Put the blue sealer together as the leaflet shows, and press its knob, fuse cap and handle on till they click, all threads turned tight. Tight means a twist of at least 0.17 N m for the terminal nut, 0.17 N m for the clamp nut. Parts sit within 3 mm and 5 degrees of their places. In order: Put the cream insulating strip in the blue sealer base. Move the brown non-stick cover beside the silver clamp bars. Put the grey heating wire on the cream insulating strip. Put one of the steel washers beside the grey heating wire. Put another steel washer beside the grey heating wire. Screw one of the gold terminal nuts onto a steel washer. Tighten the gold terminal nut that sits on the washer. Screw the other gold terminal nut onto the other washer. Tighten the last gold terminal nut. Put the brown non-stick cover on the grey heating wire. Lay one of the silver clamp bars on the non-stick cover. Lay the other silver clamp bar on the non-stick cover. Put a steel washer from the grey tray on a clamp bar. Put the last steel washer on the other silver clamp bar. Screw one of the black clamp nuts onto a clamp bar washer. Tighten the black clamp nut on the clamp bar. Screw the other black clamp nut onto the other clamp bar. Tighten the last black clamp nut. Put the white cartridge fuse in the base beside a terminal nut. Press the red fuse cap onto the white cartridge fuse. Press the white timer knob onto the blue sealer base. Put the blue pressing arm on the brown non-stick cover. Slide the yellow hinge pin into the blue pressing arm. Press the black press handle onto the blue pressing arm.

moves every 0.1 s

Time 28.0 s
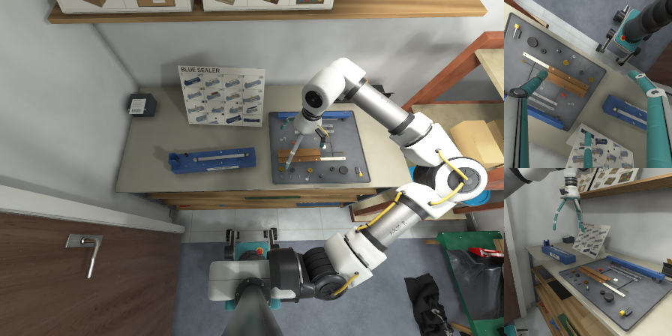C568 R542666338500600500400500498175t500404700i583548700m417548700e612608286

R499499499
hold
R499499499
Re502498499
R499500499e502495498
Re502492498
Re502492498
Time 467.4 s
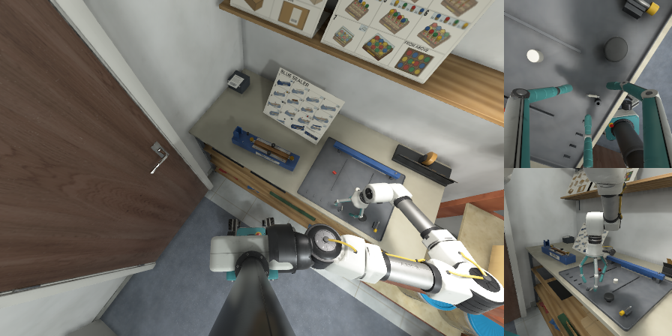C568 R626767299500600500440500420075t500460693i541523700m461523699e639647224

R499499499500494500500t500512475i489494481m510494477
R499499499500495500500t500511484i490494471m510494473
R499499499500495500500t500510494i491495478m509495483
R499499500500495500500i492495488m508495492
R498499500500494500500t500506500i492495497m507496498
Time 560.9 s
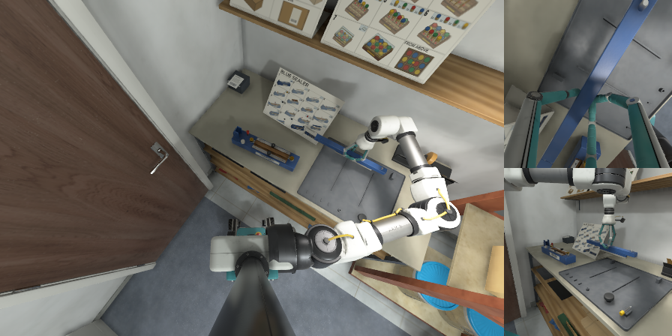C568 R627737361501600502447502415020t500476698i504512695m497512694e639657272

R431497512e492502527
R431497512e490503530
R430497512500499501500e488504533
R430497512
R430497512501499500500
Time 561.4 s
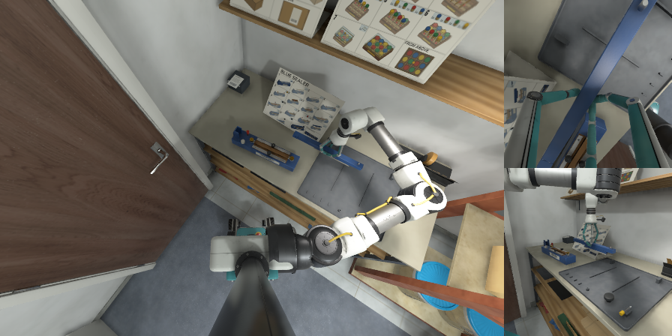C568 R598737367501600502448502414020t500476698i504512695m497512694e635658285

R430497512501499500500
R431497512
R431497512501499501500
R431497512501498500500
R431497512e468504542
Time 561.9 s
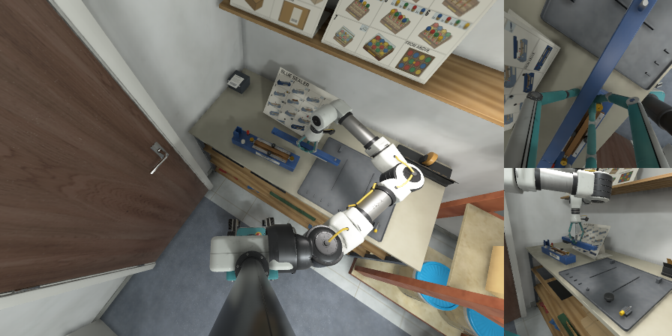C568 R569737373501600503450503414020t500476698i504512695m497512694e625661303

R430497512e465502542
R430497512501499500500e462502541
R430498512e460504539
R431498512e456505538
R433498511501499500500e455503535
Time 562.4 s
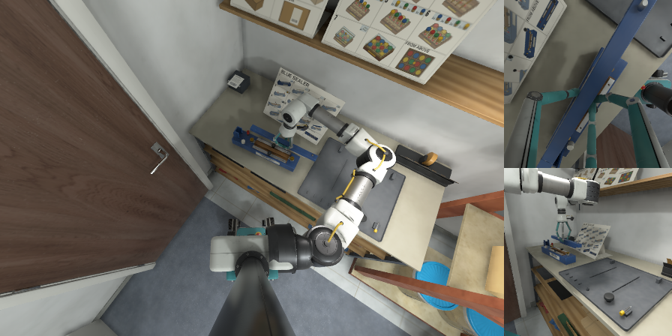C568 R539737379501600503451503413020t500476698i504512695m497512694e608663322

R438498510
R451501507501499500500
R466504505
R481506502
R491505500
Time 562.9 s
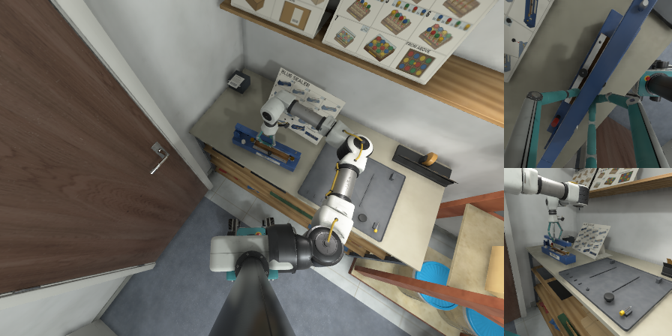C569 R521739382502600503452504412020t500476698i504512695m497512694e594664331

R497502499
hold
R499498499
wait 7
R500498498
hold
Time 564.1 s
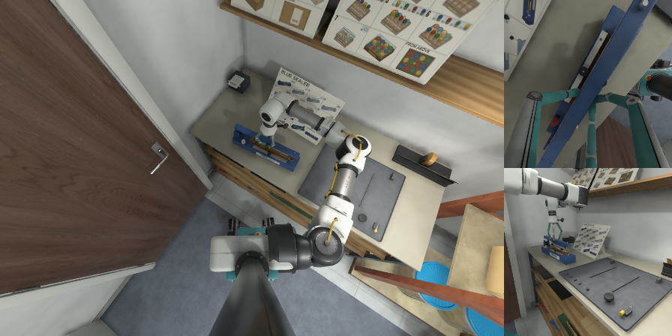C569 R520740383501600504452504412020t500476698i504512695m497512694e594665331

hold
hold
hold
R500501498500500499500
R501504498499500498500
R501506498
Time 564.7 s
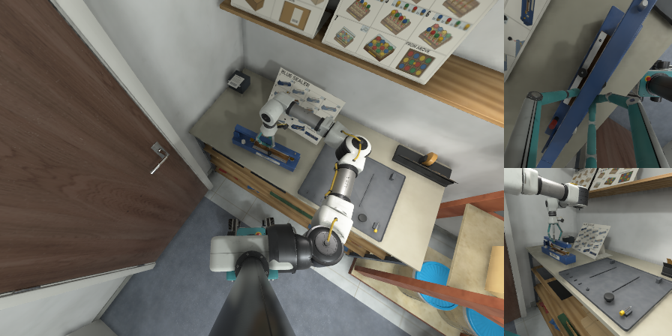C569 R521742382502600503452504412020t500476698i504512695m497512694e593665332

R501506498
R500507498
R500507498501500499500
R499508499
R498509499
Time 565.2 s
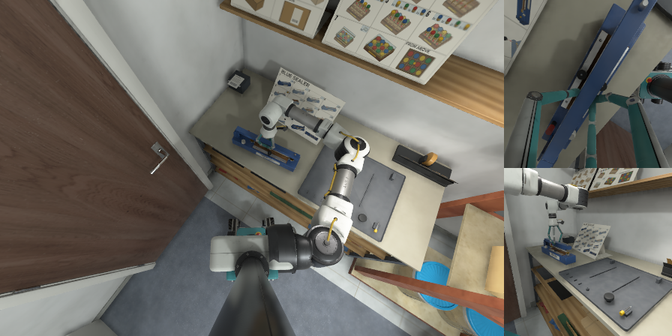C569 R521745382503600503452504412020t500476698i504512695m497512694e593667331

R497509499
R497507500
R497504500
R498502500
hold
